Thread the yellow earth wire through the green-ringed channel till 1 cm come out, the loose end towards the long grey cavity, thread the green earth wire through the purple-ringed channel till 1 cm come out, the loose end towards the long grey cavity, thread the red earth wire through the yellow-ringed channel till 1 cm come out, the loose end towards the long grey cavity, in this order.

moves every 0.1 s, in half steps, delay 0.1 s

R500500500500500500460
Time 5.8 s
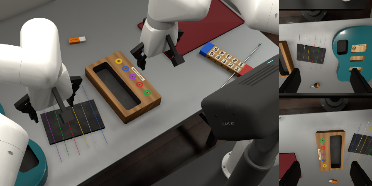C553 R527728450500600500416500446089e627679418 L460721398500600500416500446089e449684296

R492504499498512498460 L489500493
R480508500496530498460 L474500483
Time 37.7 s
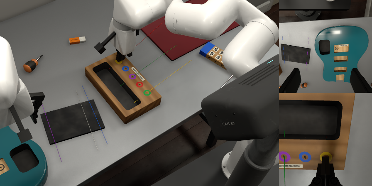C553 R502775493497600498439500579000e578684422 L439721384500600500416500446089e446691285

R494502497
R496502496
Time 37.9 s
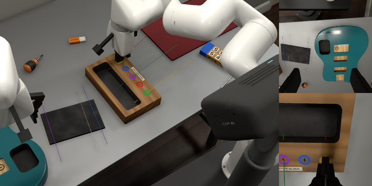C553 R502775493499600499440500580000e577685422 L439721385500600500416500446089e446691285

hold
hold
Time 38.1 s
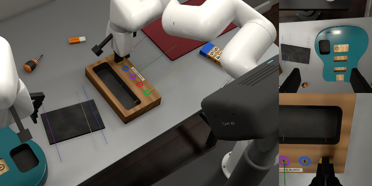C553 R501775493499600499439500580000e576685422 L439721385500600500416500446089e446691285

hold
R500500500500500500516
hold
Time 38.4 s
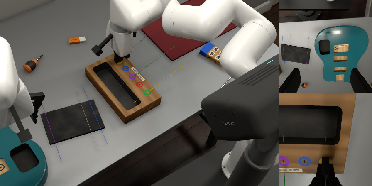C553 R501775493499600499439500580000e576685422 L439721385500600500416500446089e446691285

hold
hold
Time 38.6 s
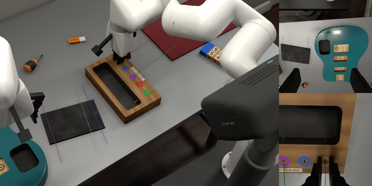C553 R501775492499600499439500580016e576685422 L439721385500600500416500446089e446691285

hold
hold
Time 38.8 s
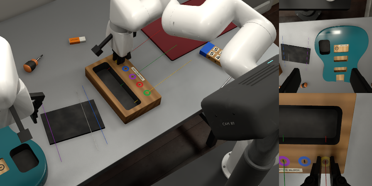C553 R501775492499600499439500580016e576685422 L439721385500600500416500446089e446691285

R500482500
R500460500500500500540e507496493
